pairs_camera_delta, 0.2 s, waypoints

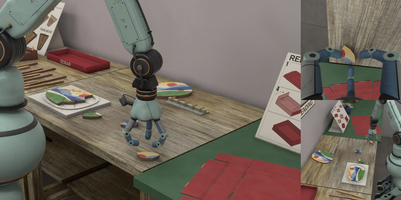R -12 131 1413, -1 93 37, 93 -13 35, 46, tips 0 -31 133, 26 16 133, -27 16 133. Base. Camera 660, 1 -94 -35

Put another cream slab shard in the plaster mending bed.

position x=+3 y=+19 z=-12 rotation rx=-1.1 ry=+4.2 rz=+1.6 grip=-1 thumb thumb_x=+0 thumb_y=+0 thumb_z=+0 index index_x=+0 index_y=+1 index_z=+0 middle middle_x=+0 middle_y=+0 middle_z=+0 | base forward=+0 left=+0 turn_left=+0.0
